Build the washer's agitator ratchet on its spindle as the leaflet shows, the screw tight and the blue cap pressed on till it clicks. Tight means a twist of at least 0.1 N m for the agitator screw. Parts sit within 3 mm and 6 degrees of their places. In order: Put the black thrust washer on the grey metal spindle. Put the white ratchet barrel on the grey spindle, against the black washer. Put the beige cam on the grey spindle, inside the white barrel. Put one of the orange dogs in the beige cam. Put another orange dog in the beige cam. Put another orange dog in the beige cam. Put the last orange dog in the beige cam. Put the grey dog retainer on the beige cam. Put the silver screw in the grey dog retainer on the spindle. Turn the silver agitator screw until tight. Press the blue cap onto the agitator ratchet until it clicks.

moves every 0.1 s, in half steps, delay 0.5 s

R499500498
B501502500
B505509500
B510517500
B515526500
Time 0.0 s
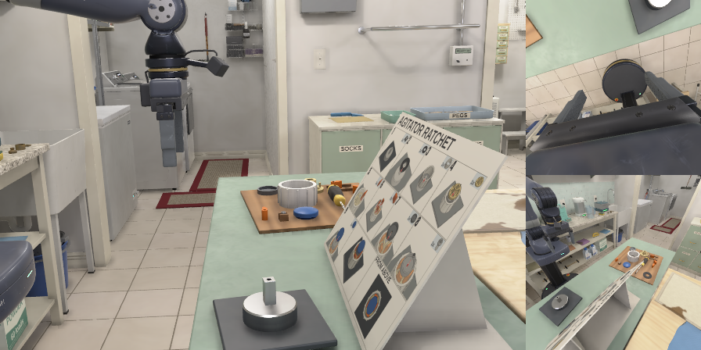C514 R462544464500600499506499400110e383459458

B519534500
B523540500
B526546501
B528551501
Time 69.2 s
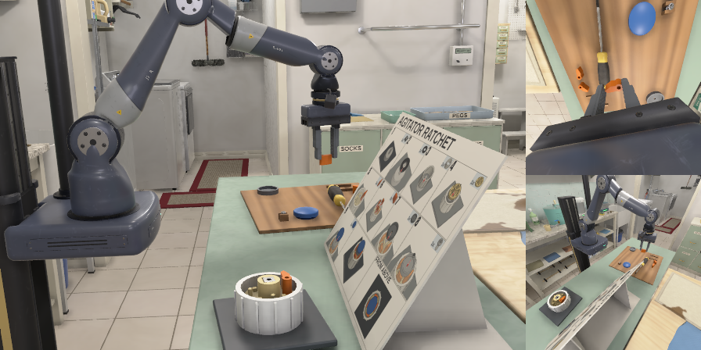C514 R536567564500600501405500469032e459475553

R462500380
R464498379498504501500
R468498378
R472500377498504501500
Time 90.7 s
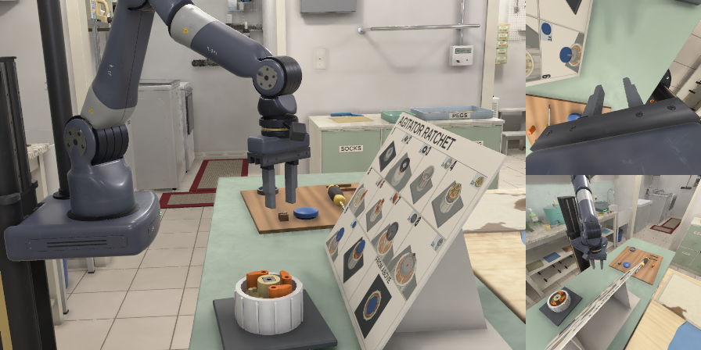C514 R507572488500600499423499436038e445469524

R569500598502470499500
R575500597502468499505
R575500592500470500500
R576500594500470500500
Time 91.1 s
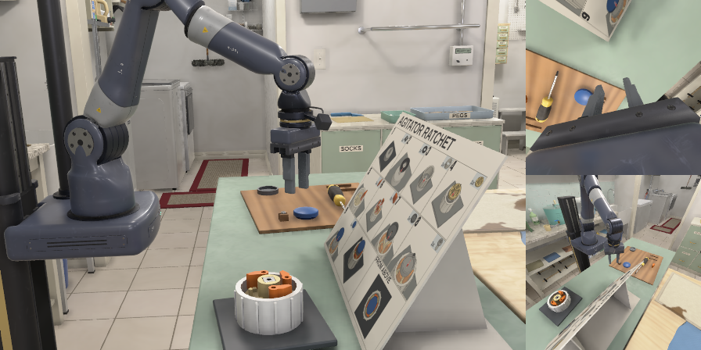C514 R517572513500600499441499419038e448469533

R574500593502470499500
R576500594501468498503
R575502592501468498500
R572510587502470499500
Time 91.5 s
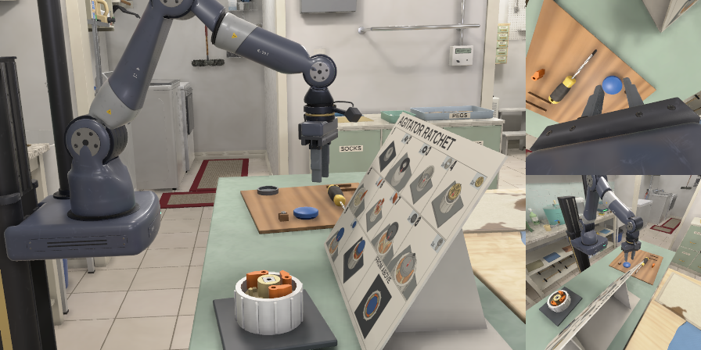C514 R532572535500600500462500408043e458474541

R552534564500478500500
R530556539499488498500
R511556516501494498500
R503544503
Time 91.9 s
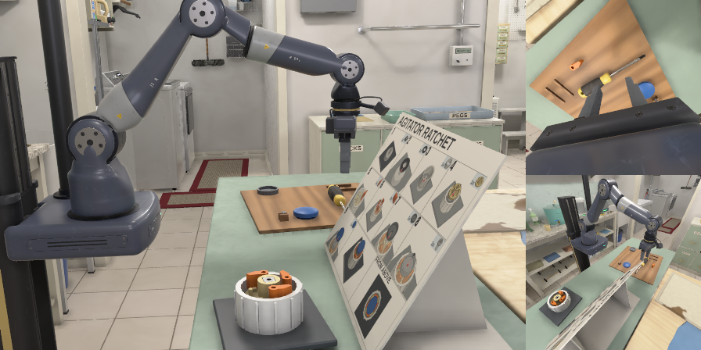C514 R549572556500600500484500401046e470484551

R499524498
hold
hold
hold
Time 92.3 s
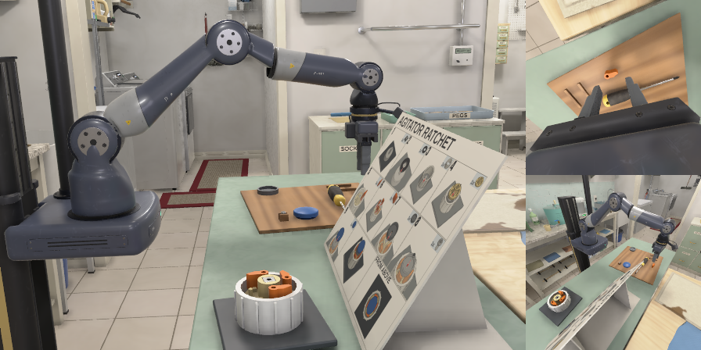C514 R561579571499600499501499400046e480499558

hold
hold
R496498495
hold
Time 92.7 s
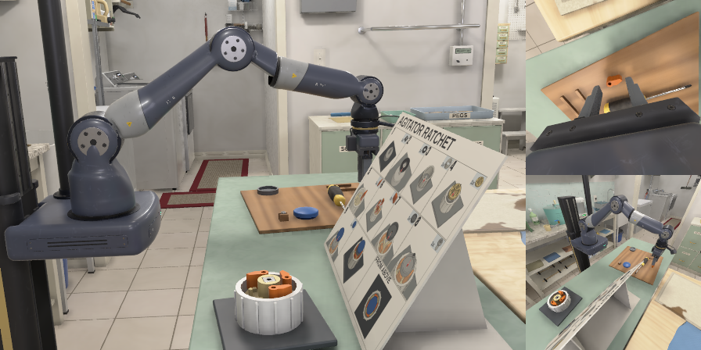C514 R561586572500600500502500400046e482501559

hold
hold
hold
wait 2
R498510499500502500500
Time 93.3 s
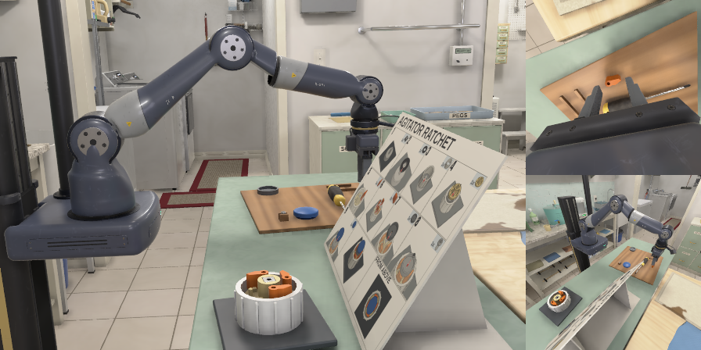C514 R561586571500600500502500400046e482501558

R496522499
R494528500
R496526499
R498514499
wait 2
R500498500500500500475
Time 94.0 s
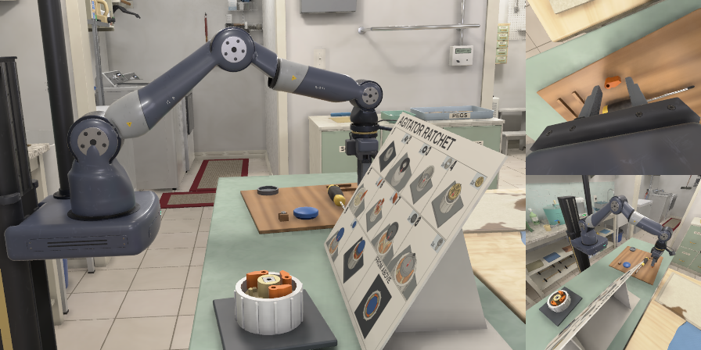C514 R561589571500600500501500400046e482501559

hold
hold
hold
hold
hold
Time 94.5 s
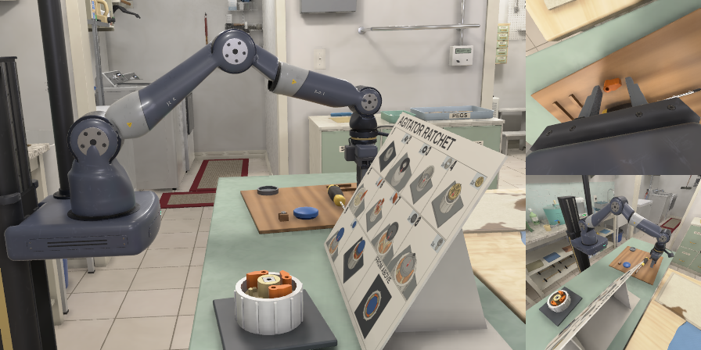C514 R561592571500600500501500400046e483503559

R498480499
R498456499
R498424499
R496406493
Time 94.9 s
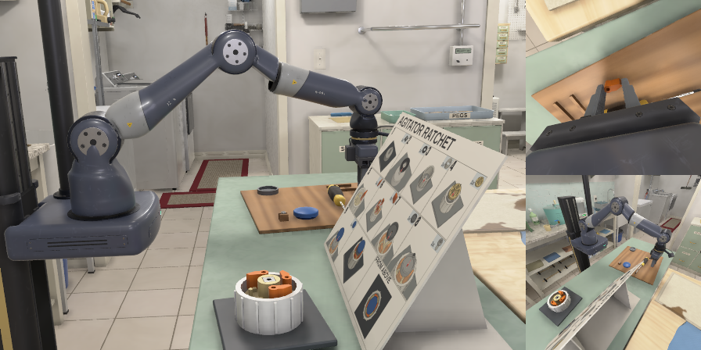C514 R561592571500600500501500400032e483503559

R476410469
R456428442500498500500
R437458421
R427486409500498500500
R422498400500496500500
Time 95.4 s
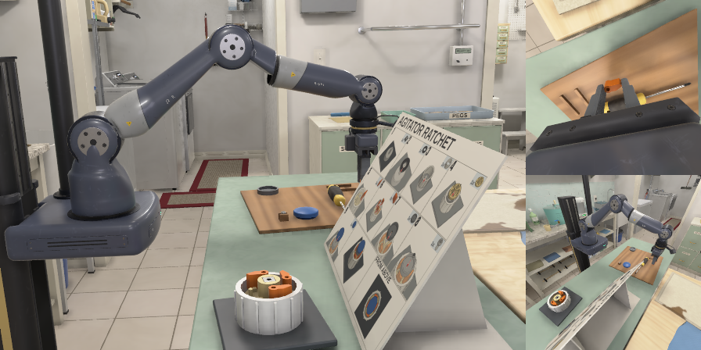C514 R561583571500600500501500400032e481499558

R422500400
R423500404499498502500
R423498402499496502500
R424498399
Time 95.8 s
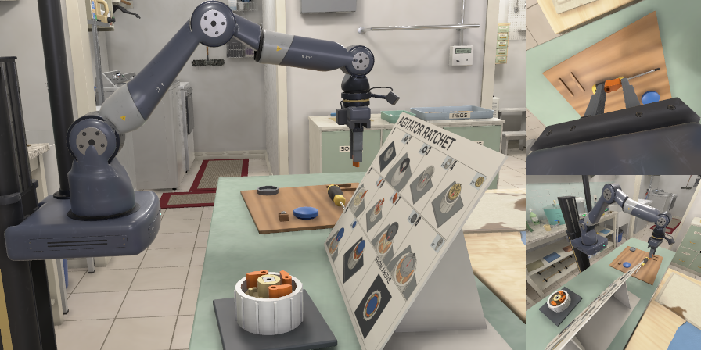C514 R552568560501600500502500400032e471486552

R424498399498498501500
R429498400498496501500
R433500395
R440500390500498500500
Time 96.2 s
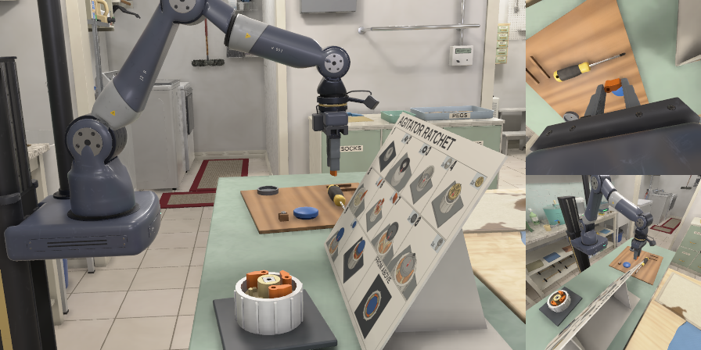C514 R536568539500600500504500400032e459475543

R446500389500496500500
R454500388
R460500387498498501500
R466500379498496501500
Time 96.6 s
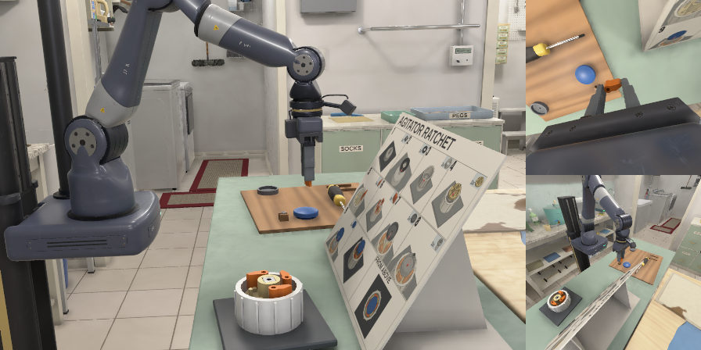C514 R520568517500600500507500400032e448469535

R470500378
R475500380498498501500
R477500382498496499500
R477500382
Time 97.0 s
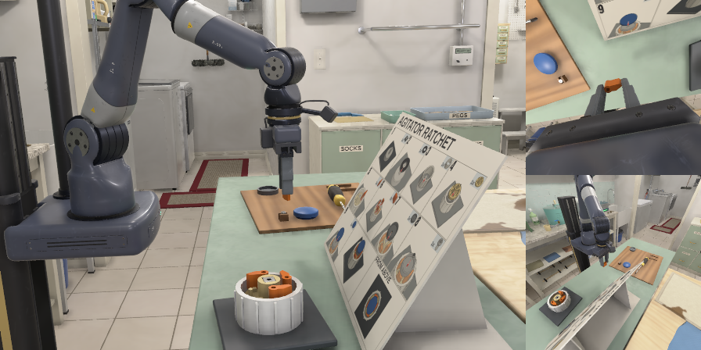C514 R508568493500600501510501400032e443468526

R477500382498498501500
R476500378498496501500
R477502380
R478506390498498501500
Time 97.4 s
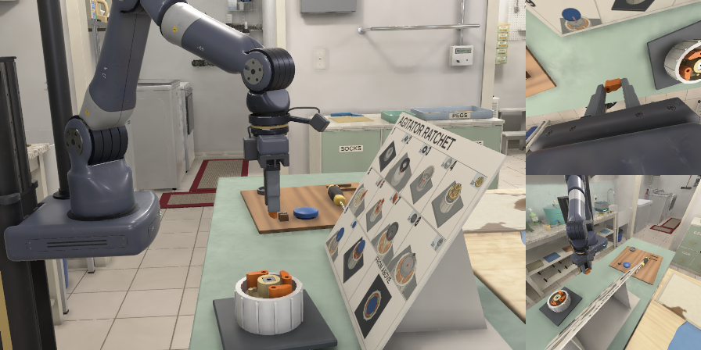C514 R501568466500600501512501401032e444472514

R482514405498498501500
R489526441
R496534478
R499522498
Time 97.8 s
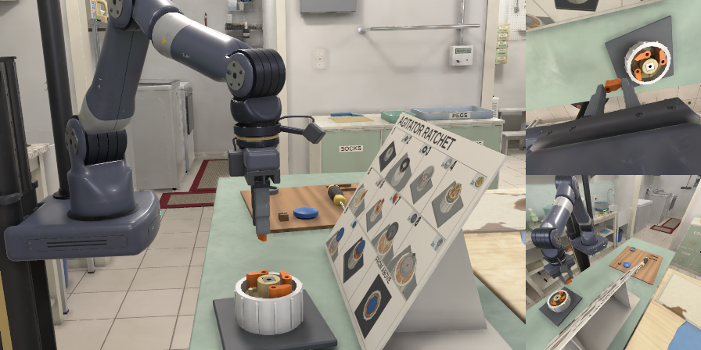C514 R497568439500600501515501401032e445481499

hold
hold
R499498502
hold
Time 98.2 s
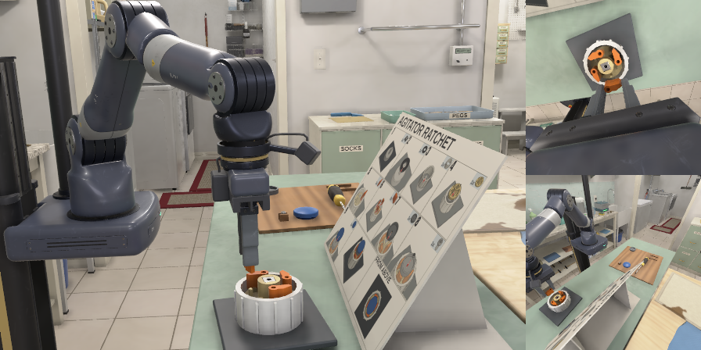C514 R493572419500600501516501401032e446493486

hold
R499498504
hold
hold
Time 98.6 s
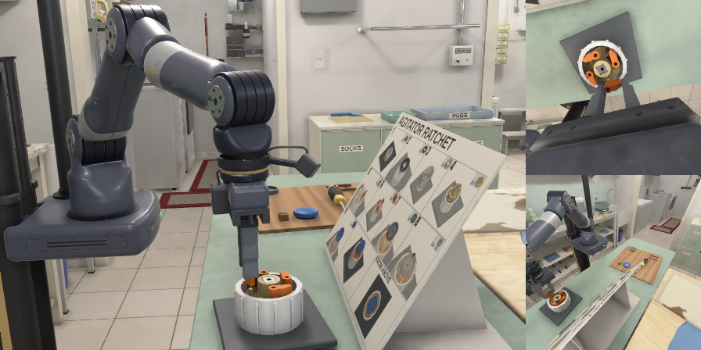C514 R493575418500600500516500401032e447494485

hold
hold
R499498502
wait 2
R501500502500498500500
R501502502500494500500
R501506502499492498500
R501508502
R498508501500498500500
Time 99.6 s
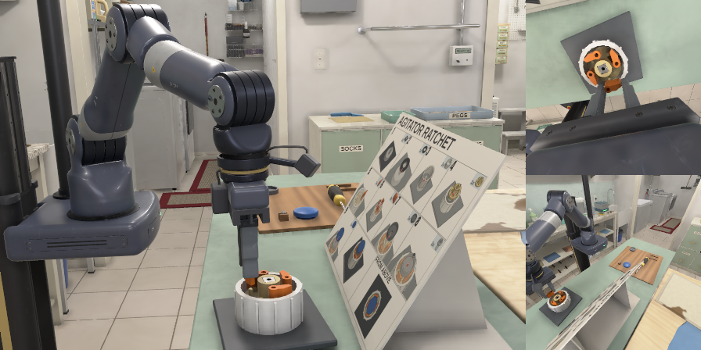C514 R493575419500600500516500401032e447494486

R498510501
R499510502
R499508502
R499508502
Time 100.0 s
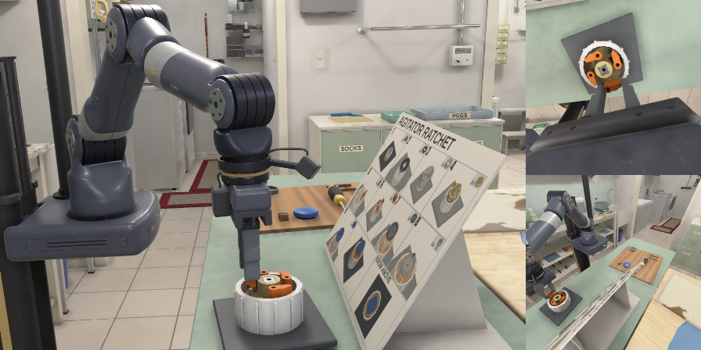C514 R493576419500600500520500402032e447494486

R499508502
R499510502
R499514502
R500508500
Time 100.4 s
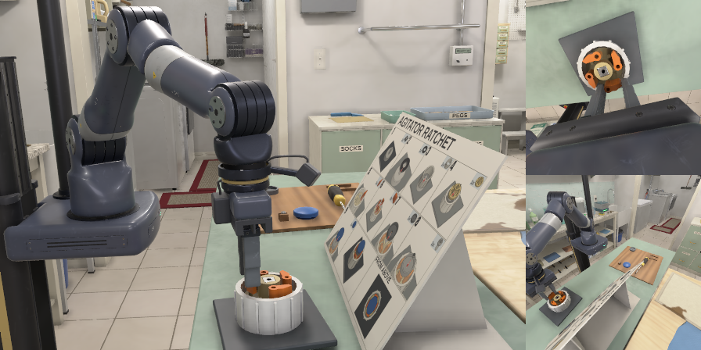C514 R493578419500600500520500402032e447495485

R498506501
R499508502
hold
hold
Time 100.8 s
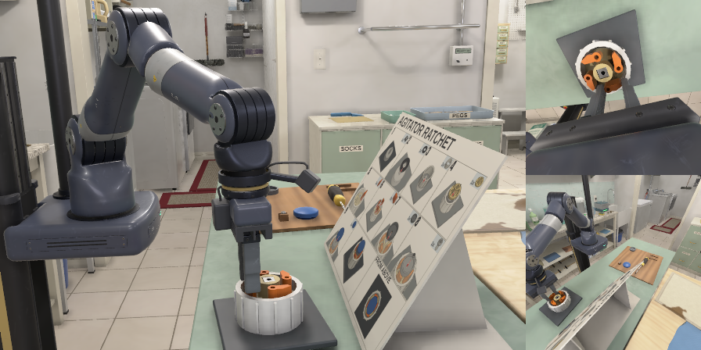C514 R493581419500600500520500402032e447495485

R499498502
hold
hold
hold
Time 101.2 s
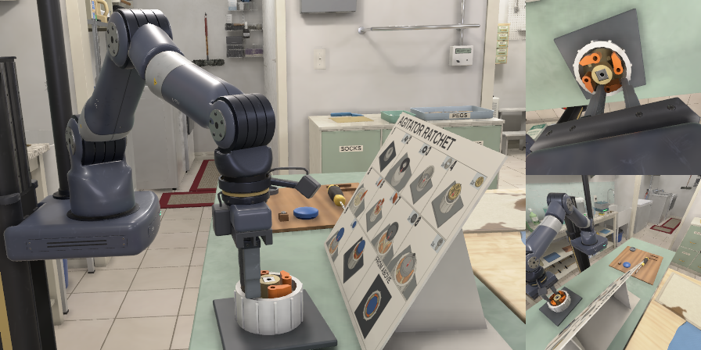C514 R493582419500600500520500402032e448496484

R500498500500500500514
R500498500500500500506
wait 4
R499482502
R498464509500500500503
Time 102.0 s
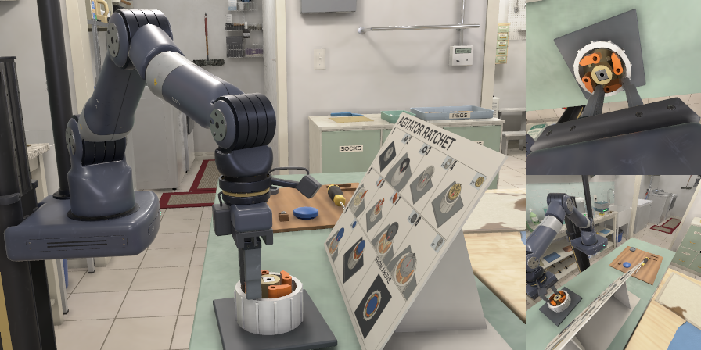C514 R493582419500600500520500402038e448496484

R500448535
R503446568
R504464599
R503488616500500500504
R505498622
R506498625502500499503
R504498624
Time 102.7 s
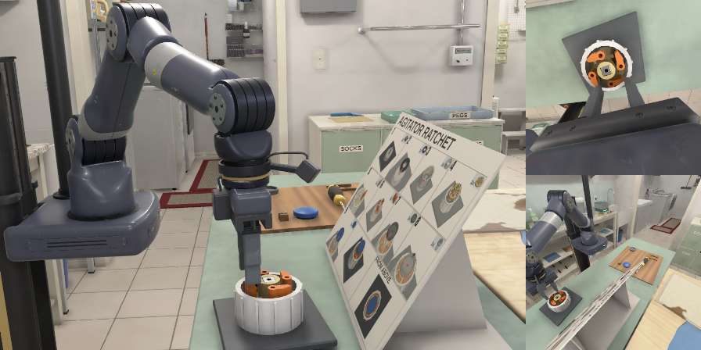C514 R493576422500600500520500402041e447492487

R504500624500500500503
R504500624
R505498624502500501503
R505498624
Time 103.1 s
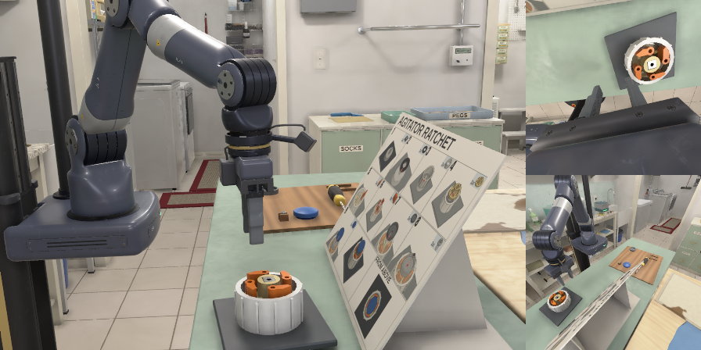C514 R494571446500600499520499402045e443477503

R505500624502500499503
R505500622
R505498624
R505498624
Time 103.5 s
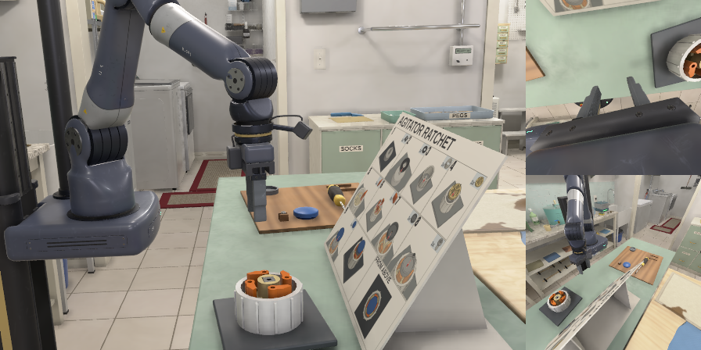C514 R495572473500600499521499402051e440468518

R505500622502500501505
R505500624
R505500624502500499503
R507500623
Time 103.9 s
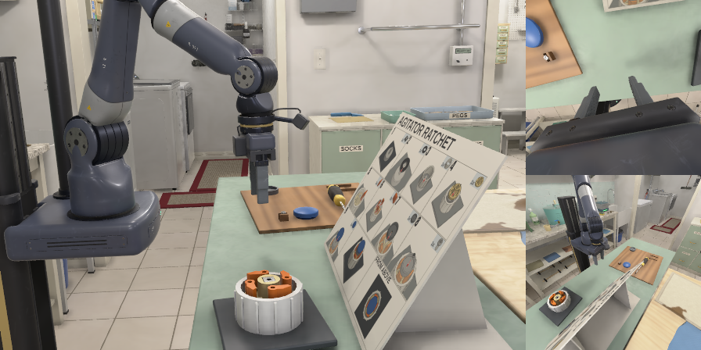C514 R496572500500600499520499402057e435463531

R506500625502500499503
R507500621
R507500623502500501503
R507500623
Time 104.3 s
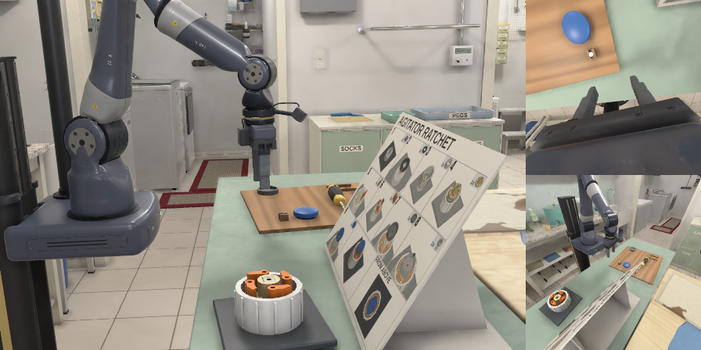C514 R497572527500600499520499402062e433461540

R507500621502500499503
R507502623
R506508617
R505532586
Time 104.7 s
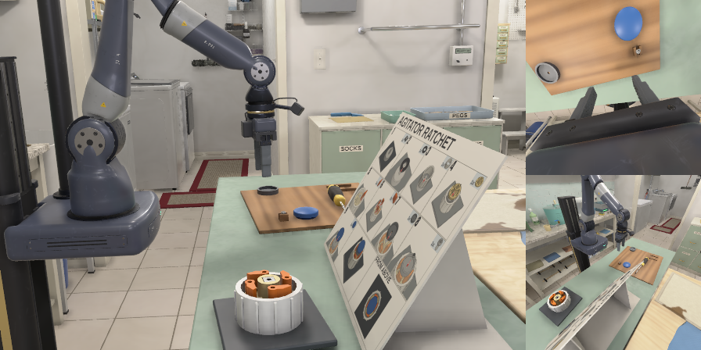C514 R498572554501600499520499402068e432461549

R504556555
R503558524
R502546506
R499526498
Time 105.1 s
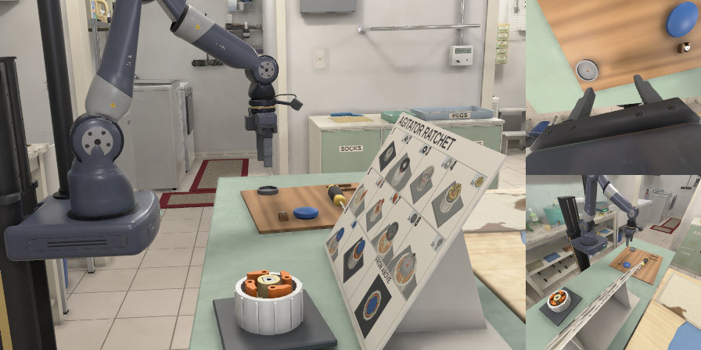C514 R500572581500600499520499402074e436463558

hold
hold
hold
hold
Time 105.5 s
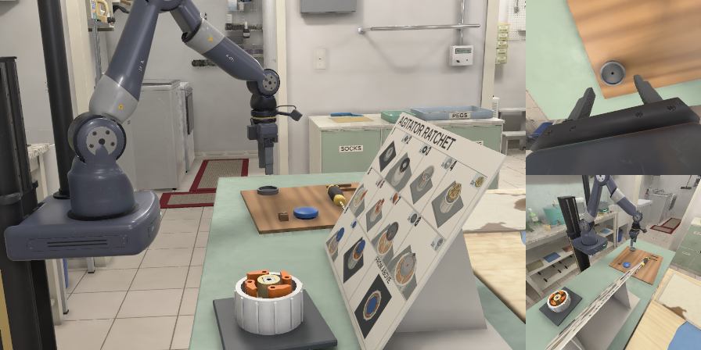C514 R500582595500600499520499402074e444468566

hold
R501500496
hold
hold
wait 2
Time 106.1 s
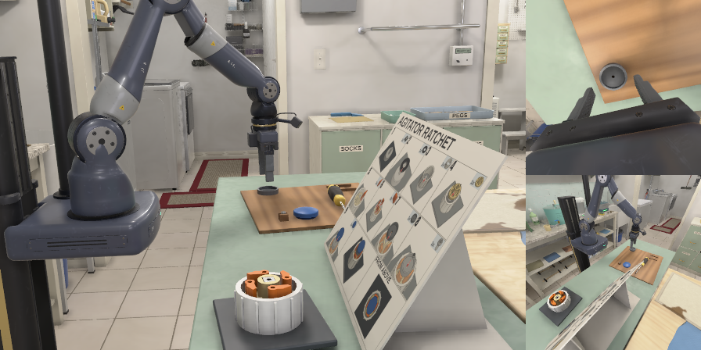C514 R500585595500600500520500402074e445469567

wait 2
R500518500
R502536499
R502542499
R499540498
R498522499
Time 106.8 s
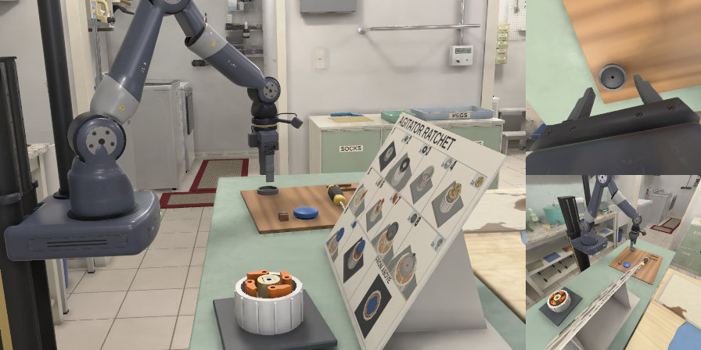C514 R501586594500600500520500402074e446469567

R498506499
hold
R499498498500500500473
hold
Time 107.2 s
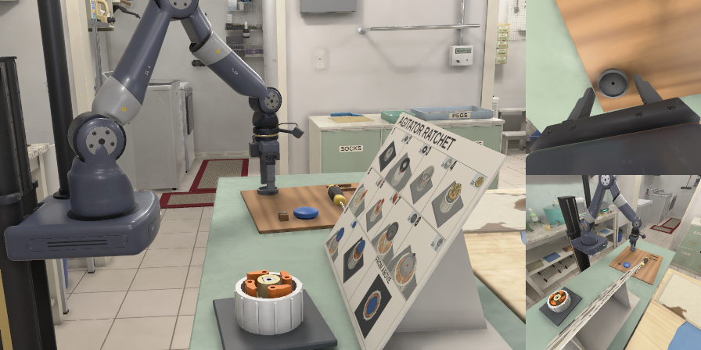C514 R501593595500600500520500402074e450472569

hold
hold
hold
hold
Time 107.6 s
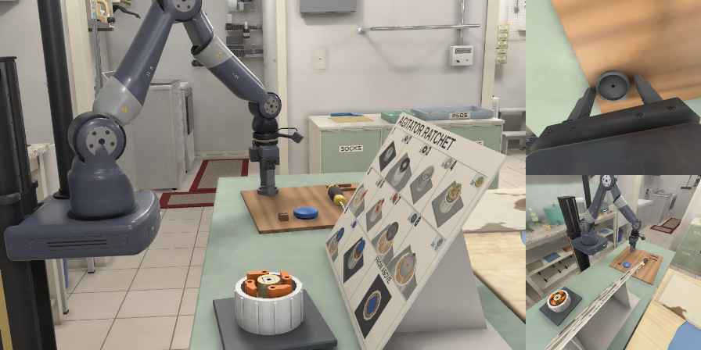C514 R501595595500600500521500402073e451473570

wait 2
R499480498
R499456498
R499426498
R498406494
R498408465501504502500
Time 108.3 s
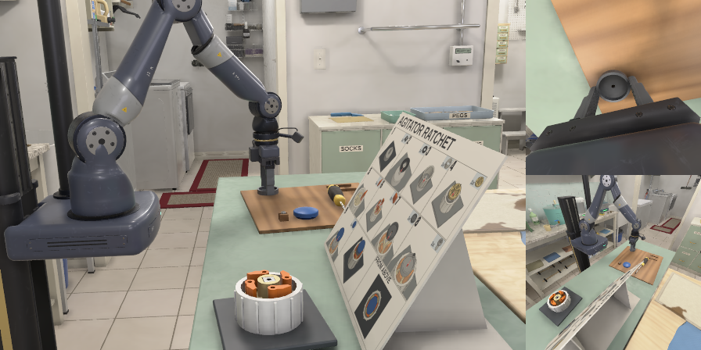C514 R501595595500600500521500402057e451473570

R498424430501508502500
R498460401500512500500
R498488382500514500500
R498500375498514501500
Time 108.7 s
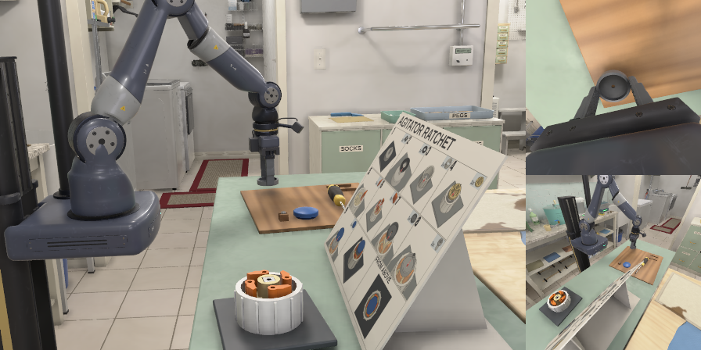C514 R501586595500600500520500402057e446469567

R498500373498514499500
R498500375498514499500
R498502373498514501500
R498502373498514501500
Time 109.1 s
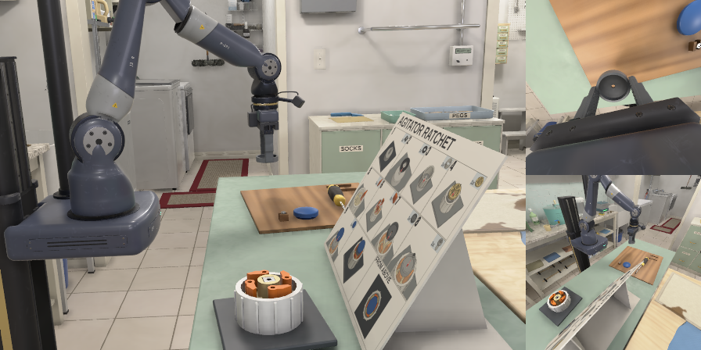C514 R501570581500600501515501401057e436463557

R498502375498514501500
R498500375498514501500
R498500375498514499500
R498502375498514499500
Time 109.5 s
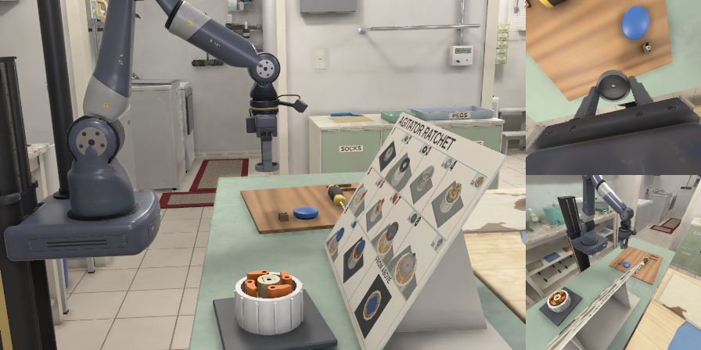C514 R501570554500600501504501400057e433461548

R498502373498514501500
R498502373498514501500
R498502375498514501500
R498502373498516501500
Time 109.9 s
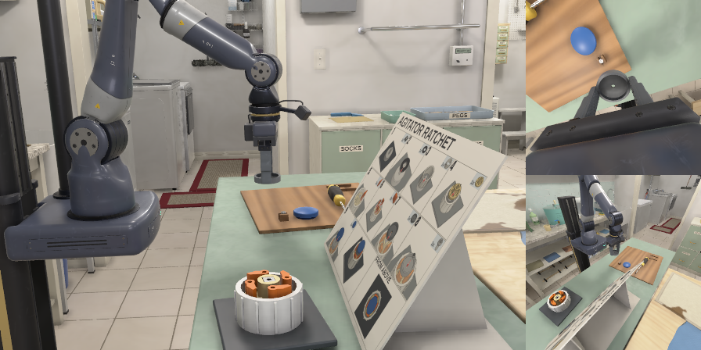C514 R500571527500600501493501400057e434462540

R499502377500514500500
R498502375499514498500
R498502375498514499500
R498502380498514501500
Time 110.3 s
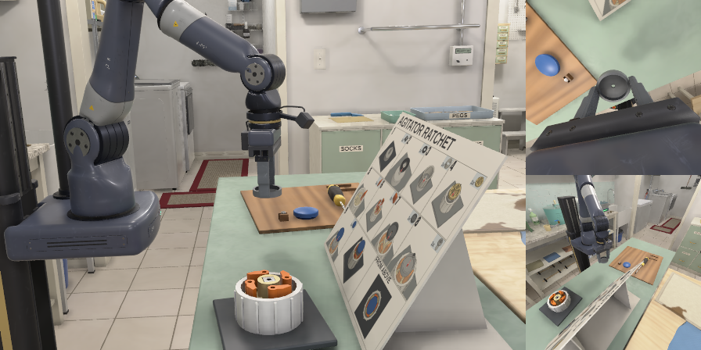C514 R500571500500600501483501402057e438464530

R498502375498514501500
R498502375498514501500
R497502378498514501500
R497504384498514499500
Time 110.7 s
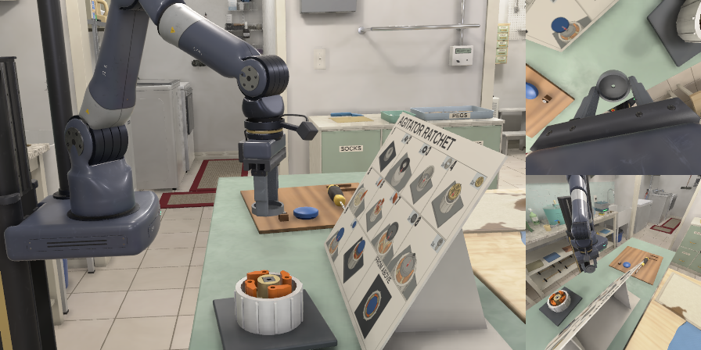C514 R500571472500600501471501404057e442470516

R498508401499512498500
R500518435500508500500
R499528469498504501500
R500518492
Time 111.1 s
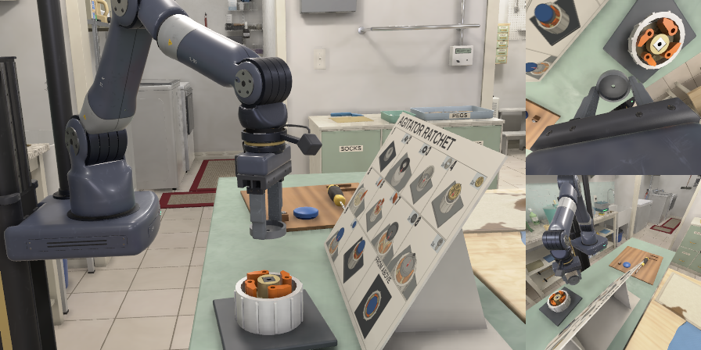C514 R500571445500600501461500408057e447480501

hold
hold
hold
hold
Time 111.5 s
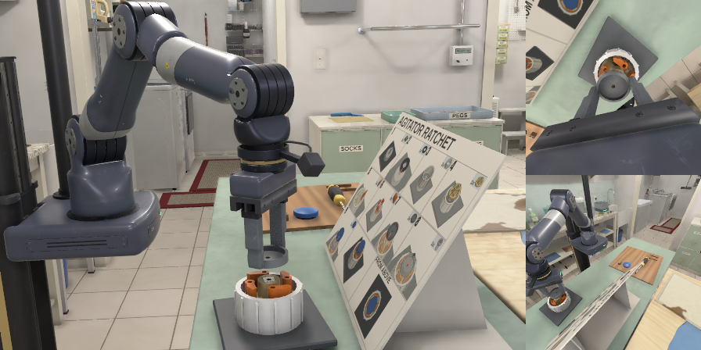C514 R499574424500600501453501412057e450494488

R499498504
R497498505
hold
R499498502
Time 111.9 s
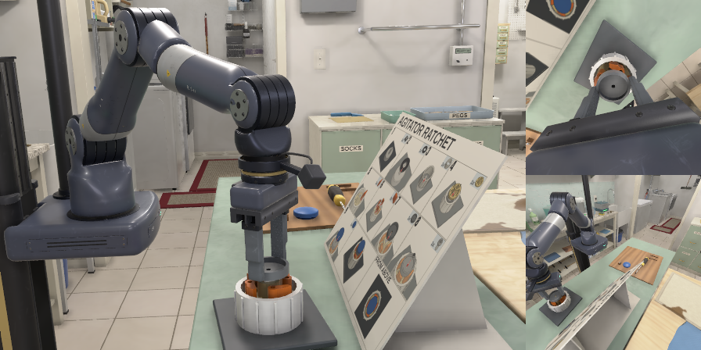C514 R499576422500600500453500412057e450495487

hold
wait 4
R498500501
R498504501
R500508500
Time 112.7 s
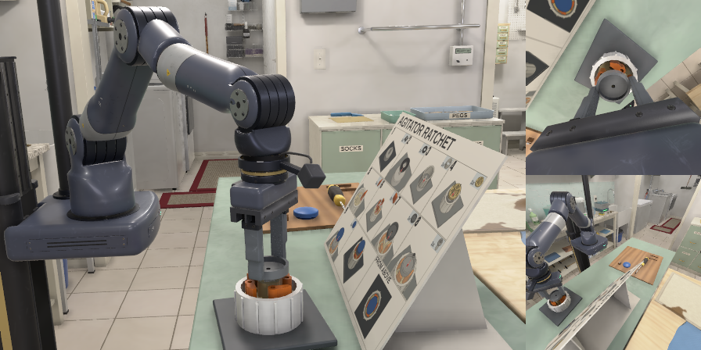C514 R499576423500600500453500412057e450495487

R500510500
R500510500
R499510502
R499506502
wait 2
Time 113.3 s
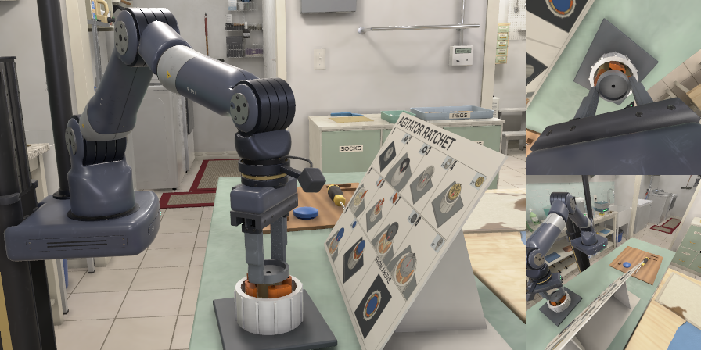C514 R499578423500600500453500412057e450495487

R498498501
hold
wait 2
R501498502500500500514
hold
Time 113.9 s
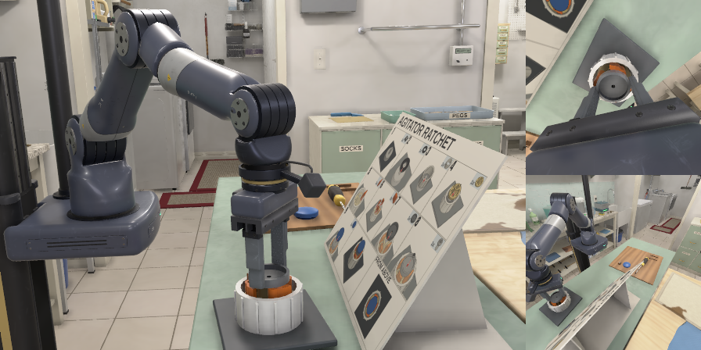C514 R500579423500600500453500412057e451496487

hold
hold
hold
hold
R497480503
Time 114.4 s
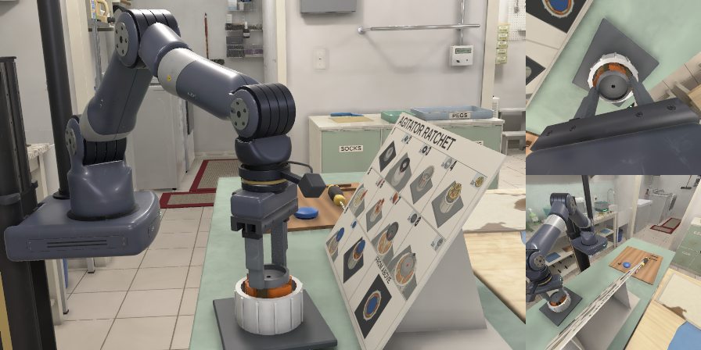C514 R500579422500600500453500412062e451496487

R499460511500498500496
R501448539499494498500
R505450574500488500494
R508466604500482500500
R512488624500478500495
R512498630500478500500
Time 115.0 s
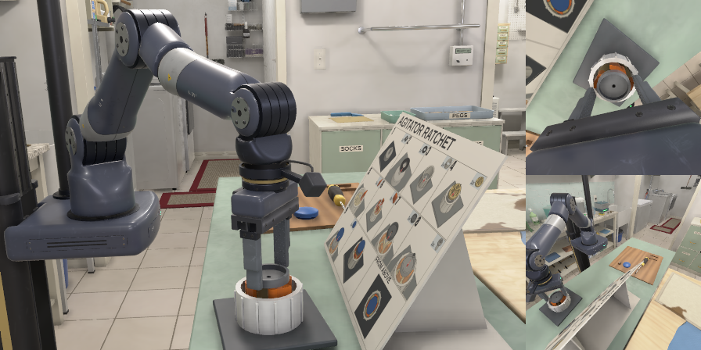C514 R500578423500600500453500412071e450495487

R511498628500478500494
R510498626502478499500
R510500626502478501494
R510500626501478502500
